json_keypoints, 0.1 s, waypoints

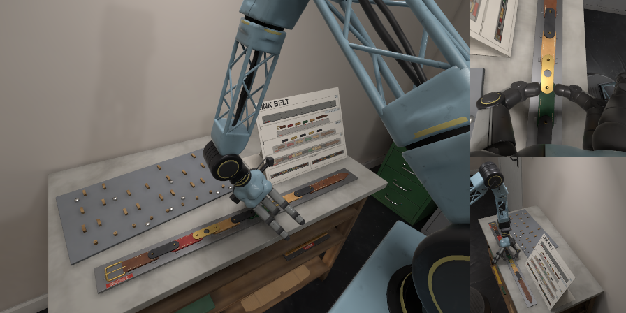R 491 -196 30, -19 -57 -80, -97 21 8, 22, tips 0 -24 158, 30 125 157, 0 21 161, -30 125 156. Camera 161 298 633, 57 -57 -59, -67 -74 6
{"arm": {"points": [513.2, -126.9, 125.8, 511.0, -200.2, 28.5, 470.3, -191.4, 31.7], "thumb": [0.0, -24.2, 158.4], "index": [30.3, 124.5, 157.0], "middle": [0.0, 20.9, 160.6], "ring": [-30.3, 125.1, 156.4]}}

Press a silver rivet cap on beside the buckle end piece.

{"arm": {"points": [547.2, -89.5, 156.4, 539.3, -161.5, 59.6, 510.0, -155.2, 61.9], "thumb": [0.0, -20.4, 155.8], "index": [30.3, 120.9, 160.1], "middle": [0.0, 15.8, 158.6], "ring": [-30.3, 121.3, 159.3]}}
